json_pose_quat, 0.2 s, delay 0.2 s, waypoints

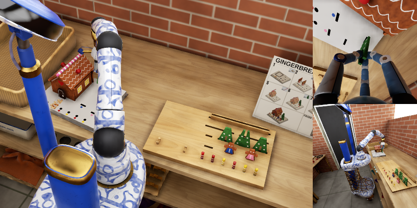R 549 295 943, -5 -1 -100, 99 -11 -5, 3, tips 0 -13 146, 5 4 145, -7 4 145. Base. Camera -697 -444 2216, 65 24 -72, 38 -92 3
{"arm": {"position": [0.549, 0.295, 0.943], "rotation": [0.014, -0.745, -0.666, 0.020], "gripper": 0.003, "thumb": [0.000, -0.013, 0.146], "index": [0.005, 0.004, 0.145], "middle": [-0.007, 0.004, 0.145]}, "base": [0.000, 0.000, 0.000]}

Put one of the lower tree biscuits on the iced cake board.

{"arm": {"position": [0.550, 0.297, 0.939], "rotation": [0.014, -0.745, -0.666, 0.021], "gripper": 0.000, "thumb": [0.000, -0.003, 0.141], "index": [-0.006, -0.003, 0.138], "middle": [0.004, -0.003, 0.138]}}
